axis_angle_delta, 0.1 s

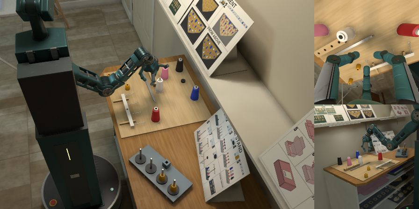R 169 -509 165, 1 -1 -100, -57 82 -1, 41, tips 0 -29 152, 25 14 152, -25 15 152. Base. Camera -1135 -135 1440, 64 -21 -74, -27 -96 4

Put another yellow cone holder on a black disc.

position: -0.1 0.0 0.0; rotation: -0.09 -0.99 -0.10 0.1; gripper: 4.1; thumb: 0.0 0.0 0.0; index: -0.1 0.0 0.0; middle: 0.1 0.0 0.0
base: 0.0 0.0 1.6
